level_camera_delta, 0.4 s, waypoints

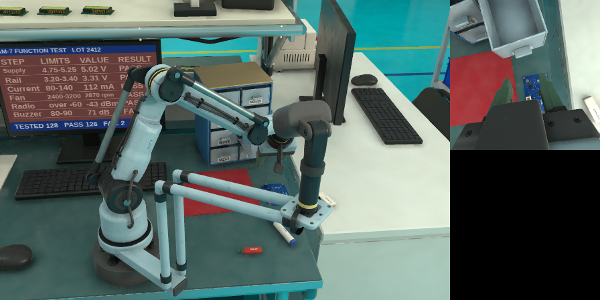R 135 725 1132, -10 85 52, 99 1 17, 49. Camera 827, 1 52 85, 100 -2 0

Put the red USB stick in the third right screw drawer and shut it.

R477512418494560504500
